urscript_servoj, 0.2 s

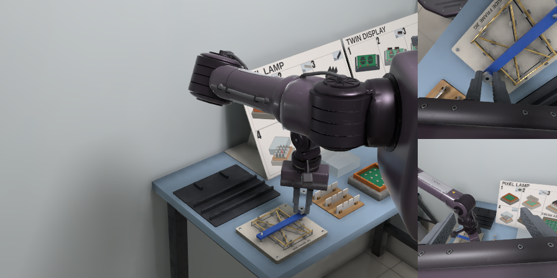R joints 51 54 -28 140 -58 -11 -78, 428 -11 463, 49 79 -37, 85 -53 -2, 110. L joints 81 42 -113 99 -63 -11 132, 431 192 47, 0 0 -100, 24 97 0, 17. Torso joints 811. Base. Camera -803 468 991, 86 -3 -51, -4 -100 0
servoj([0.8979, 0.9405, -0.4948, 2.4446, -1.0174, -0.1842, -1.3627]) # right
rq_move(0) # right
servoj([1.4163, 0.7293, -1.9682, 1.7259, -1.0918, -0.1908, 2.3067]) # left
rq_move(217) # left
set_torso([0.811])
set_base([0.000, 0.000, 0.0000])

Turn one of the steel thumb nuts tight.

servoj([0.9011, 0.9390, -0.4952, 2.4423, -1.0194, -0.1828, -1.3617]) # right
servoj([1.4787, 0.7044, -2.0552, 1.7326, -1.0433, -0.1557, 1.8708]) # left
rq_move(255) # left
set_base([0.000, 0.000, -0.0001])
